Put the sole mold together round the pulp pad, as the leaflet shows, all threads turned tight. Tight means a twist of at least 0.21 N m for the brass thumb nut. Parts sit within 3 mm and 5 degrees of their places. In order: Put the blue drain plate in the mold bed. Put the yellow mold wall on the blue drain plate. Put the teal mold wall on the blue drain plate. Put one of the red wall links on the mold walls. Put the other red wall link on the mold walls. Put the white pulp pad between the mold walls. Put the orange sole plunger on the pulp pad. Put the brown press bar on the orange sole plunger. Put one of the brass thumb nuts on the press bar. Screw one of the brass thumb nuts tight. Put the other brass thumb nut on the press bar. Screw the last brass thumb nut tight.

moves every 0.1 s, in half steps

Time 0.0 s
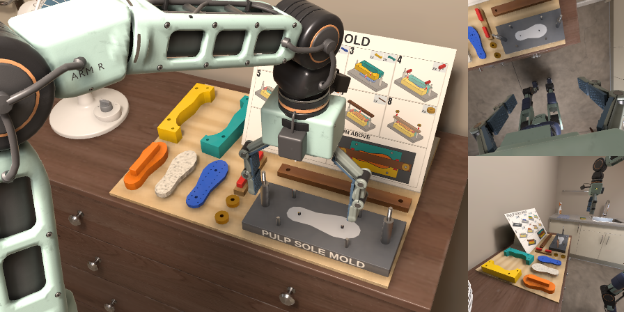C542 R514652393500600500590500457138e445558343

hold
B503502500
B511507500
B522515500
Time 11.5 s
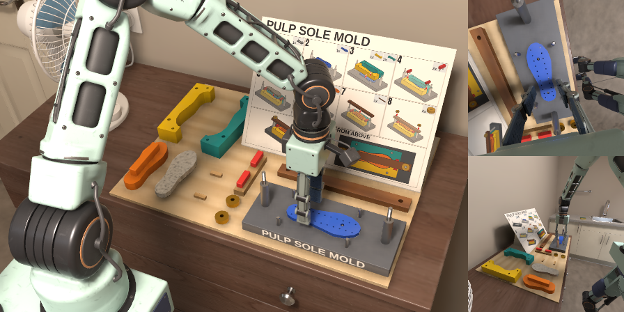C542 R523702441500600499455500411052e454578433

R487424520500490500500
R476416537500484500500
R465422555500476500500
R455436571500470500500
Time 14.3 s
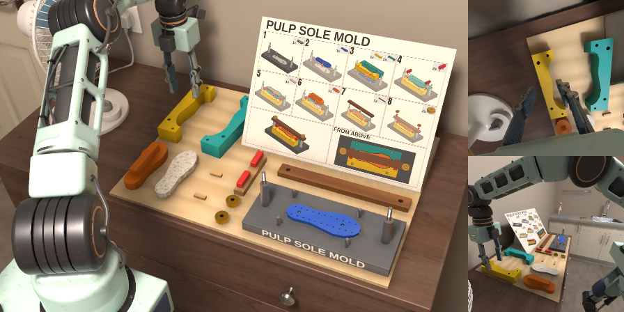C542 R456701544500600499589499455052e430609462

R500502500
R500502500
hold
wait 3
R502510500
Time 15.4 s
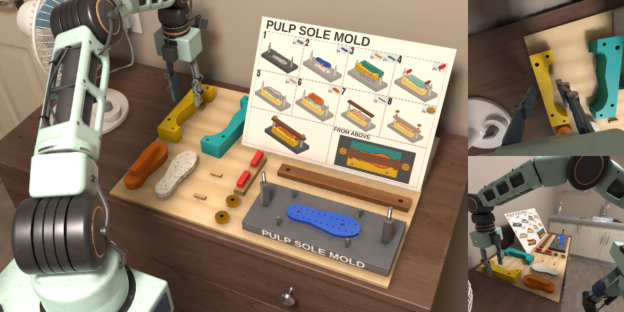C542 R457707544500600500589501455052e431611463

R500524500
R500512498
hold
hold
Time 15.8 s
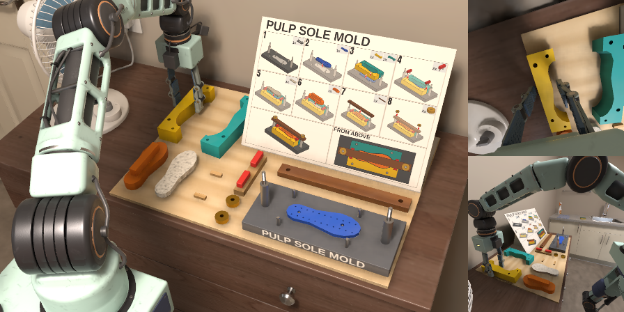C542 R457711543499600500589501455052e431612464

R500498502
hold
R500500500500500500471
hold
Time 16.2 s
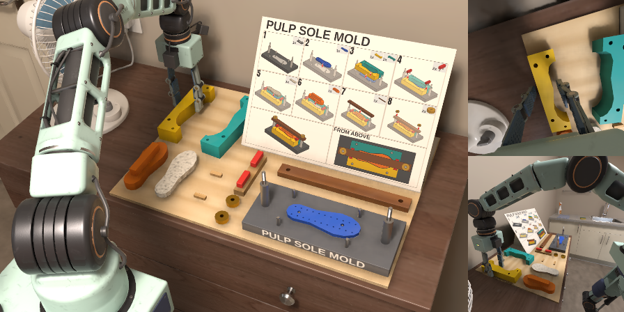C542 R457711543500600501589501455050e431613464

R500500500
hold
hold
hold
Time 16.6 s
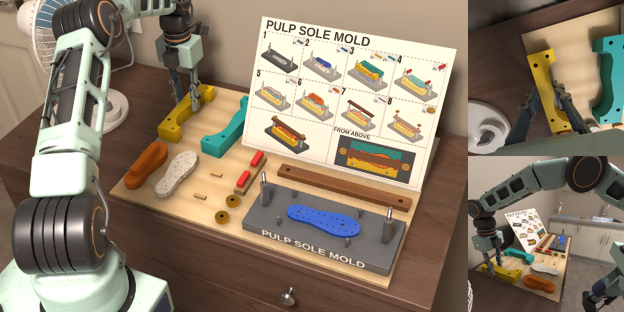C542 R457711543499600501589501455032e431612464

R500498500
R502488500
R504476497
R509458484500494500500
R517446469498486500500
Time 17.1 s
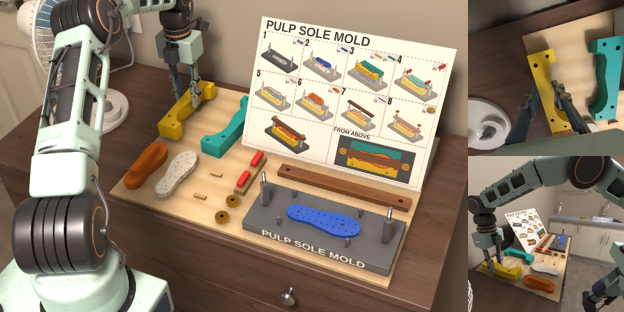C542 R457708543500600501589501455032e431609462

R526434451498480500500
R535430435498474500500
R542430426500472500500
R544432423498470500500e509426444
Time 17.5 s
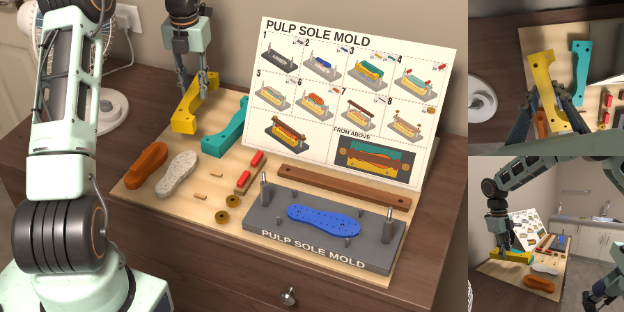C542 R465692529500600501596500474032e433592452

R543438422498468500500e509436446
R545440421498468500500
R547442417498468500500
R547442417498466500500
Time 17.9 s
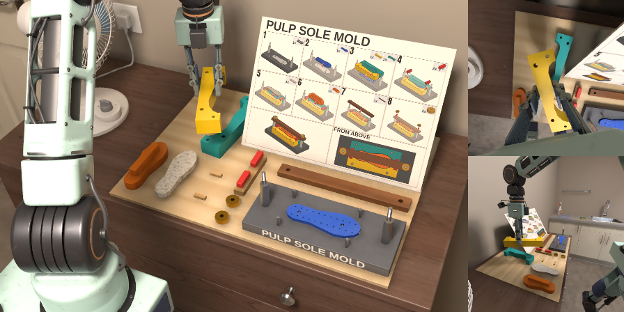C542 R475680512499600501600501497032e436578439

R547446417498466500500
R551448416498466500500
R550452414498466500500
R550454412498466500500
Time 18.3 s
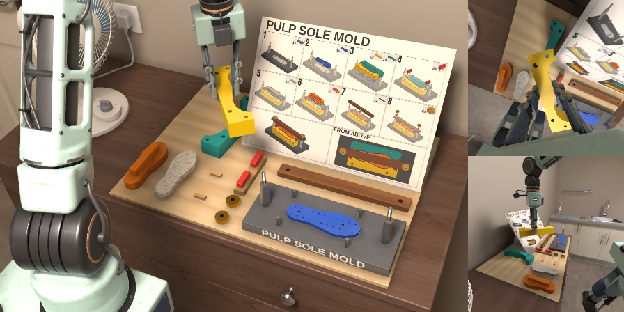C542 R485669494499600501597501523032e440568424

R548458413498466500500
R551462410498464498500
R552468412498464500500
R551474410498464500500
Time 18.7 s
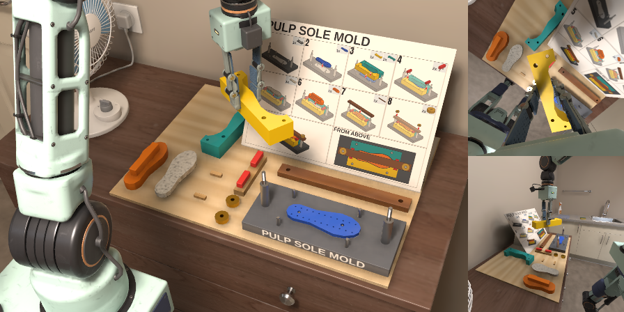C542 R495661477500600500589500545032e442563411

R553482408500462500500
R555490405500462500500
R553502408498462500500
R551518410498462498500
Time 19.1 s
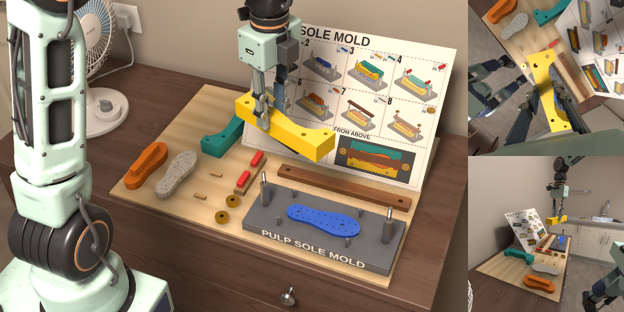C542 R508659454499600500570501571032e444560402

R548538415500466498500
R545556421500470498500
R536574439498474500500
R527586455498480500500
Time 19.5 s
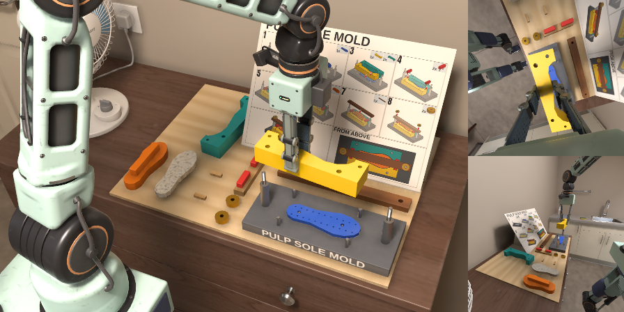C542 R517671437499600500552501586032e448561401

R517592469500488498500
R511590480500492498500e532520535
R507576491
R502562498
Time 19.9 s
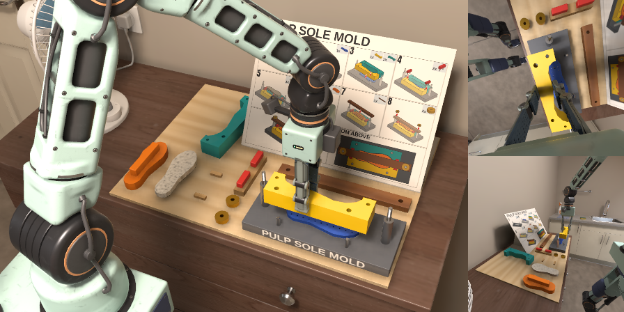C542 R520690432499600499546501589032e457565408

R500540498500500498500
R500522498
R500508502
hold
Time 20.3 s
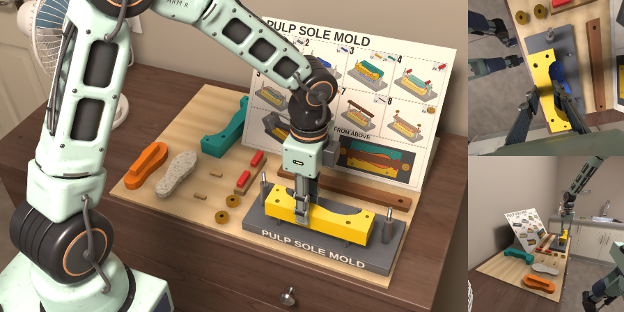C542 R520697432499600499546501589032e459567411

R500500500
hold
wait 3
R500500500
R500504498
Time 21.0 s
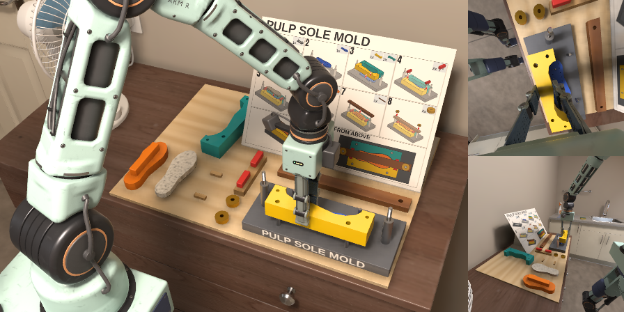C542 R520697432499600499546501589032e460568411

R500508498
R500508498
R500508498
R500508500
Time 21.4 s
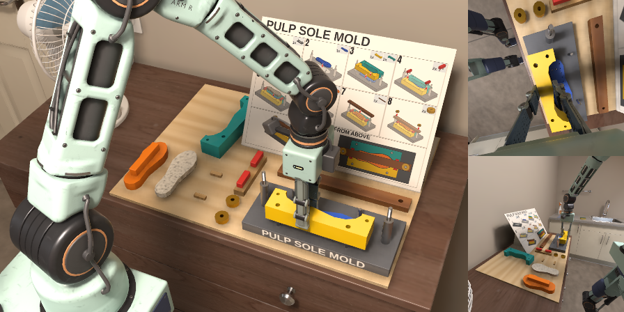C542 R520700432499600499546501589032e461568412

R500510500
R500510500
R500508500502500498500
R500508500
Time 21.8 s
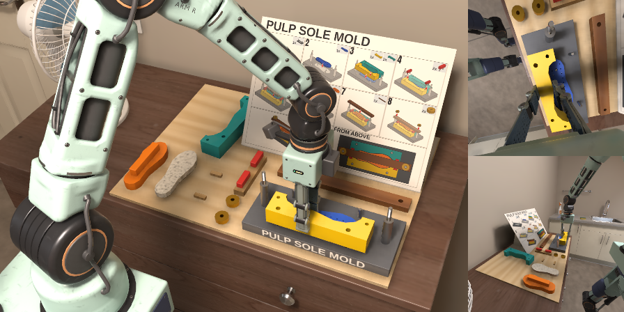C542 R521702432500600500546500589032e462569412

R500508500500500500500
R500510500
R500508500
R500508500
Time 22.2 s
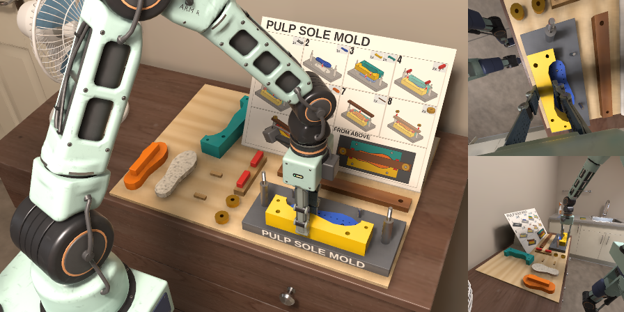C542 R520704432500600499546501589032e463570413

R500506500
hold
hold
R500498500
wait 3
R500500500500500500510
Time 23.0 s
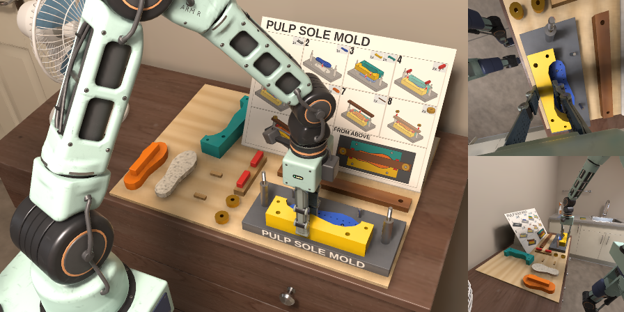C542 R520705432500600500546500589032e463570413

R500500500500500500509
hold
hold
R500496500
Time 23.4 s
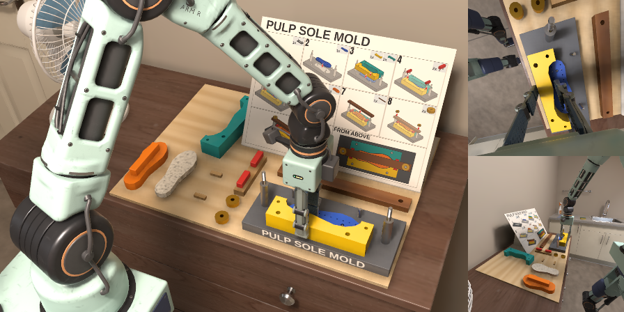C542 R520705432500600500546500589041e463570413

R500484498
R500466500
R498446502500502500500
R492432514500508500500
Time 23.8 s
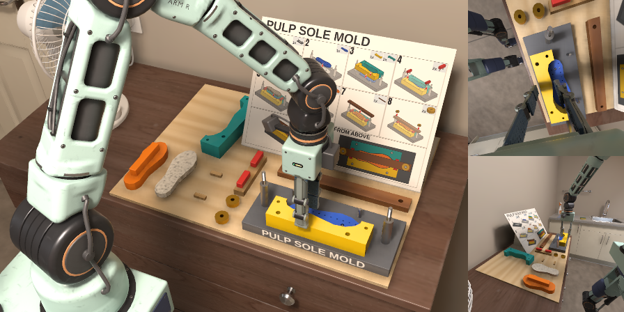C542 R520696432500600500547500588041e460567410

R482426538500522500500
R470434560500536500500
R463448579500548502500
R459464590498554502500
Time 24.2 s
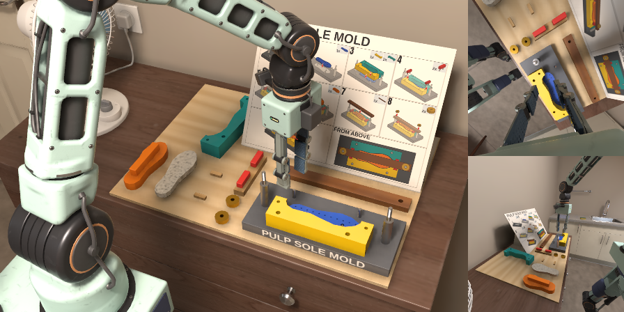C542 R514682446500600500570500571041e451564409

R456476597498556500500
R452486600500558500500
R452492598502560500500
R454498595500560502500e476518551
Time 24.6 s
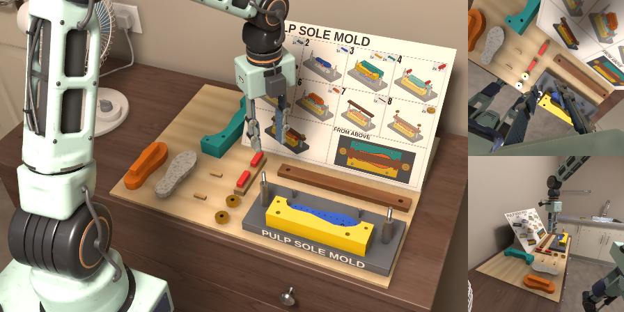C542 R503679467500600500594500535041e446565416

R454504599500562502500
R454510599500560500500
R454514597502558500500
R454520597502558500500
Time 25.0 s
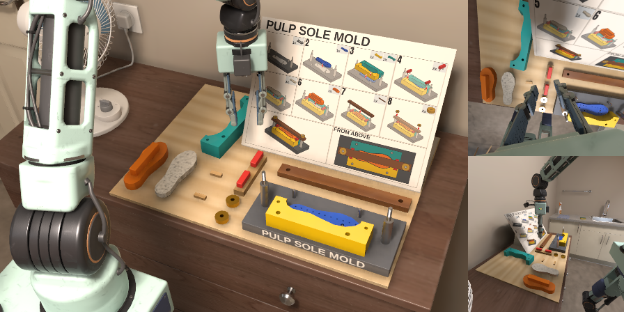C542 R495681486500600499600500497041e441572429

R455528595502558500500
R457536591500556500500
R461544582500550500500
R469550566502540500500
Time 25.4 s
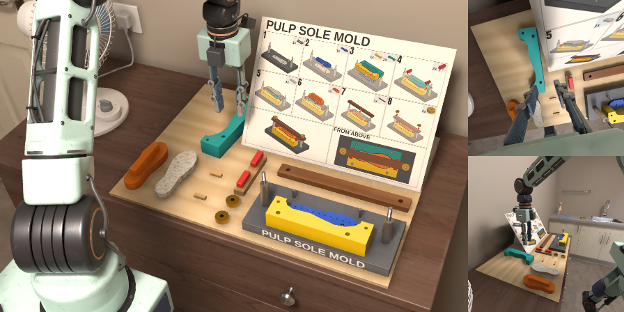C542 R484690507500600499589500454041e436582443

R481554544502526500500
R492548522502514500500
R497534507
R500520500
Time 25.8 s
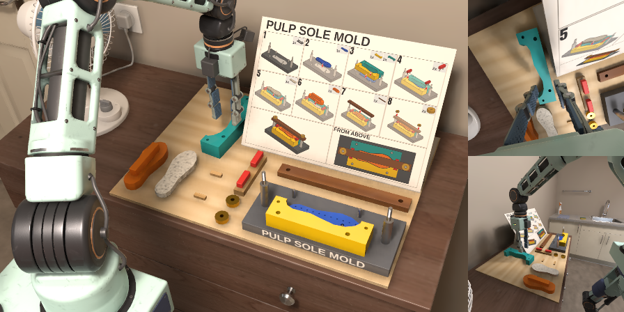C542 R482699512500600499584500446041e435589449

R500508500
R500504500
hold
hold
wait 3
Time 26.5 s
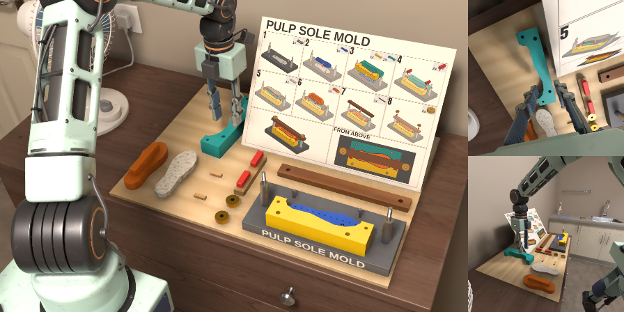C542 R482700512500600500584500446041e435589449

R500502500500500500492
R500506500
R502510500
R502510500
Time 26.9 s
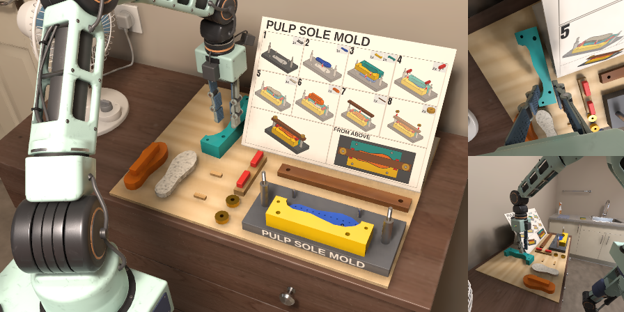C542 R483701512500600500584500446033e436589450

R502510500e495506505
R502510500
R502510500
R502510500502502500500
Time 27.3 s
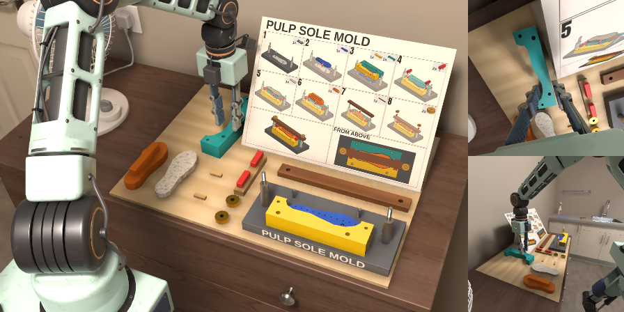C542 R483704512500600500584500446033e435591451

R500510500
R500510500500500500500
R500512500
R500512500
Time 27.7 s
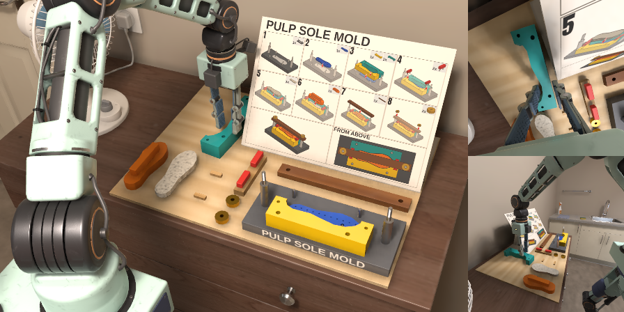C542 R483706512500600500584500445033e436592451

R500510500
R500510500
R500510500
R500510500
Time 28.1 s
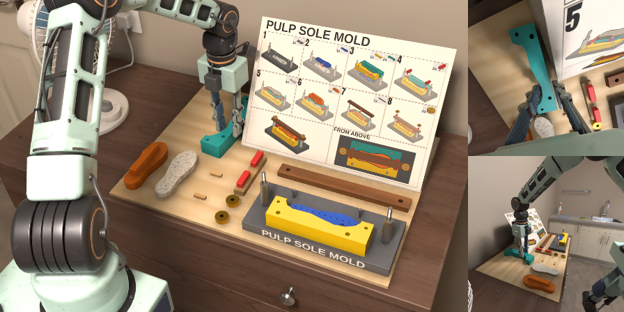C542 R483708512500600500584500445033e436593452

R500510500
R500512500
R500510500
R500510500
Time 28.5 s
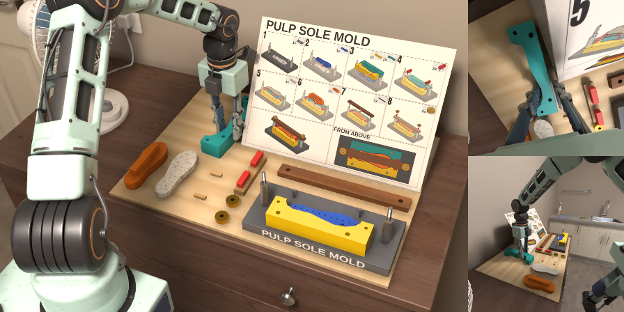C542 R483710512500600500584500445033e436594453

R500508500
hold
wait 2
R502500500500500500482
hold
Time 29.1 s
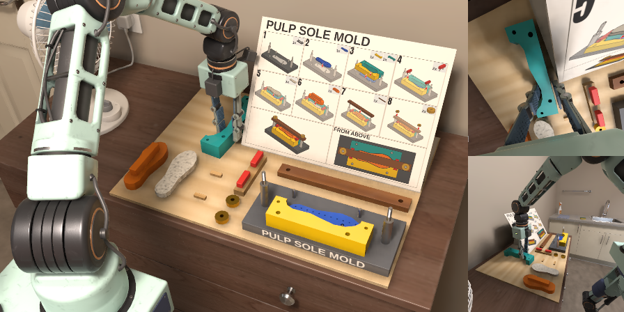C542 R483711512500600500584500445033e436594453

R500500500
hold
hold
hold
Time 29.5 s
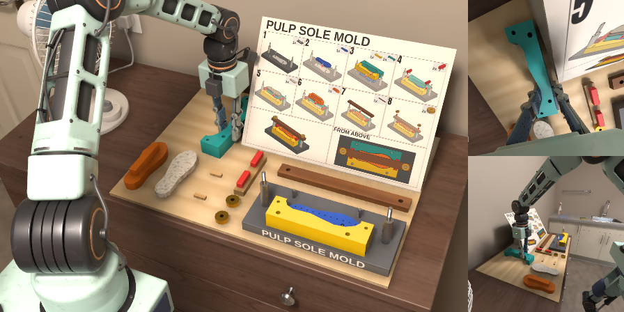C542 R483711512500600500584500445024e436594453

R498496500
R494486499
R492468499
R487448496
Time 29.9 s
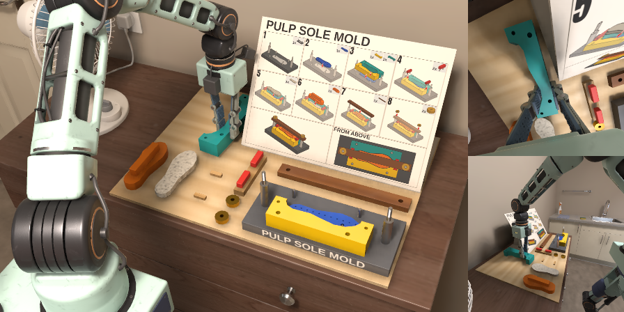C542 R482710512500600500584500445024e435592452

R483428493500496500500
R481412483500490500500
R485400472500486500500
R491400459500482500500e486442442
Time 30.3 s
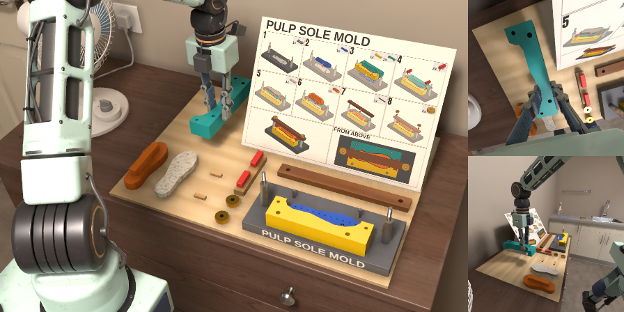C542 R479694509500600500586500449024e432582443

R499402449500476500500e491444437
R510408441500470500500e500446431
R521414433500464500500
R530424428500460500500
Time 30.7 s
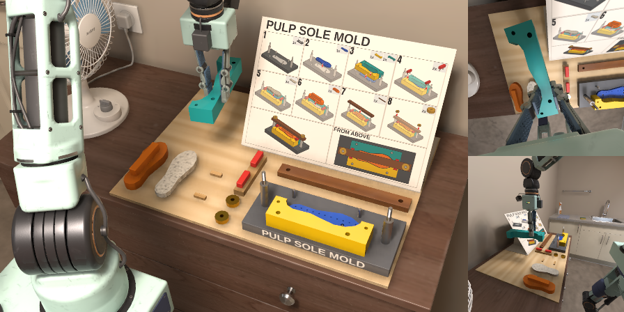C542 R479673498500600501594500467024e432570428

R537430423500456500500
R547440421498454500500
R557450419498452500500
R564460422500450500500
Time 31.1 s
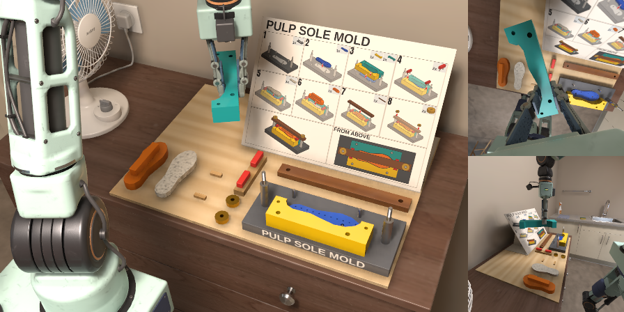C542 R490658479500600500600500505024e436563414

R570470423500450500500
R578480424500448500500
R581492431500448500500
R586504436500448500500
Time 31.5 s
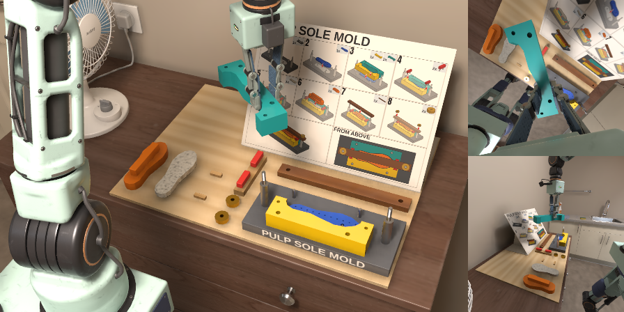C542 R506653462499600500590501543024e441561408

R589518440500448498500
R588532446502450498500
R585542453502454498500e545522527
R582556457500458498500e552528532
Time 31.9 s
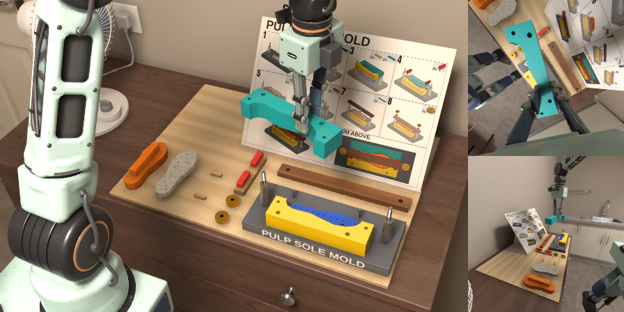C542 R526660450499600500569500573024e451565412

R572570467500464498500
R561582475502470500500
R547590480502478500500
R532594488500484498500
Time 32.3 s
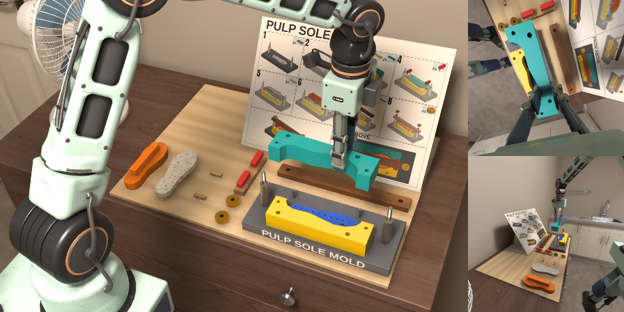C542 R538675444499600500552501586024e464572417

R519588493500490498500
R508574499
R504554499502498500500
R500534500
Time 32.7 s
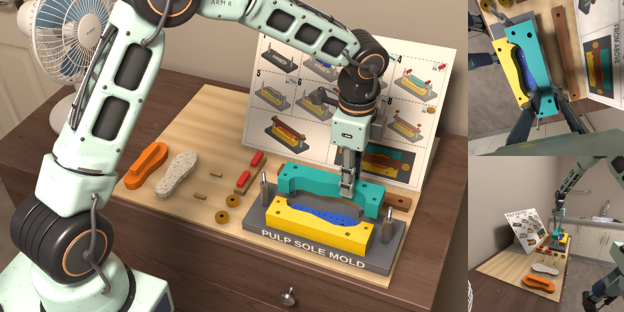C542 R542694443500600500546500589024e471578421

R498518500
R498506500
R500502500
hold
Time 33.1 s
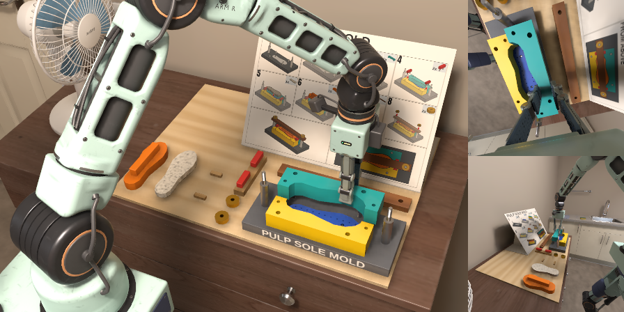C542 R542697443500600500546500589024e471579421

hold
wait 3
R498500498
R498502498500502502500e499504508
R495504497
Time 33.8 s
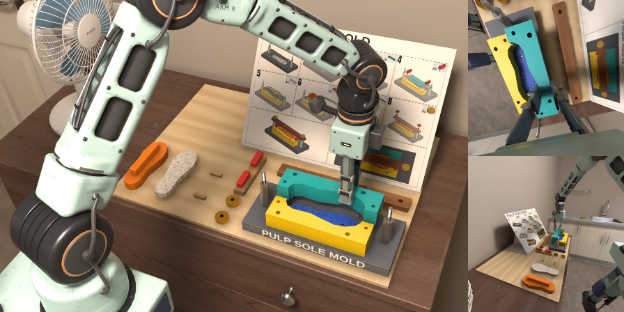C542 R542698443500600500546500589024e471579422

R495508497498502502500
R495508497
R498508498
R500508500
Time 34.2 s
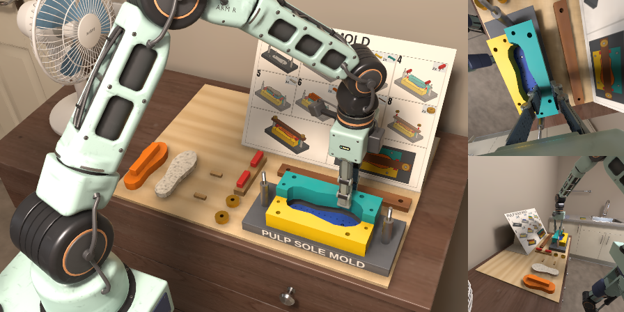C542 R541700442499600499547501588024e472580423

R500510500
R500510500
R500510500
R500508500
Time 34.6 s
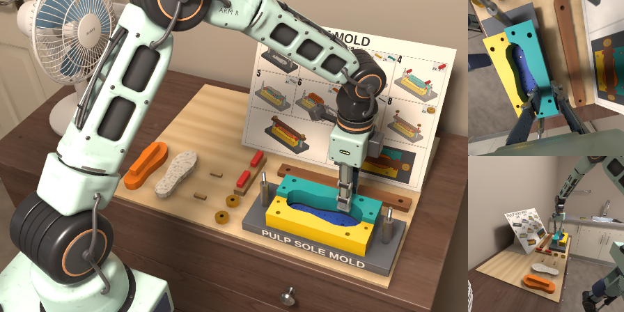C542 R541702442499600499547501588024e473581424

R500508500
R500510500
R500510500
R500506500
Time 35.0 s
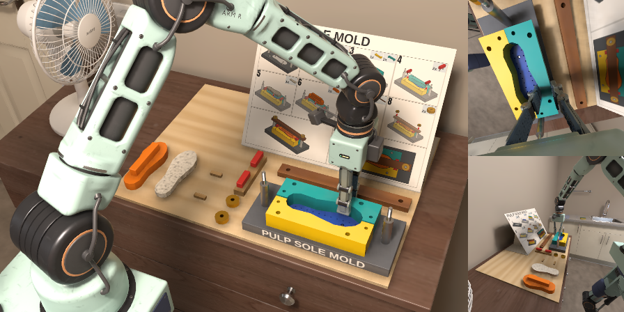C542 R541704442499600499547501588024e474582424

hold
hold
R498502500500502500530
hold
